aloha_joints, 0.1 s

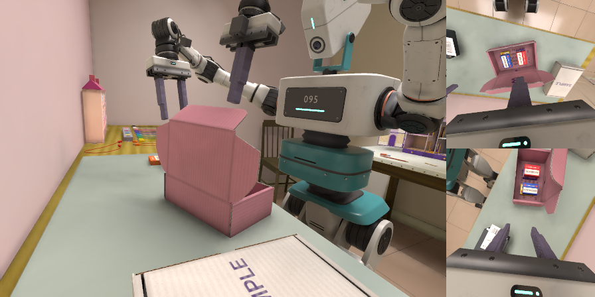R joints 120 45 -101 81 -58 98 -61, 488 -231 1016, -4 24 -97, 99 17 0, 59. L joints 127 12 -90 82 -69 100 -99, 454 19 1078, 24 4 -97, -17 99 0, 0. Torso joints 249. Base. Camera 767 433 1072, -56 -80 -21, -82 56 6
[2.216, 0.201, -1.576, 1.428, -1.199, 1.742, -1.727, 0.00, 2.097, 0.788, -1.755, 1.408, -1.016, 1.707, -1.069, 0.46, 0.249, 0.000, 0.000, 0.000]

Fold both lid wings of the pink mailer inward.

[2.236, 0.212, -1.601, 1.439, -1.180, 1.737, -1.683, 0.25, 2.094, 0.782, -1.755, 1.403, -1.017, 1.704, -1.070, 0.25, 0.249, 0.000, 0.000, 0.000]
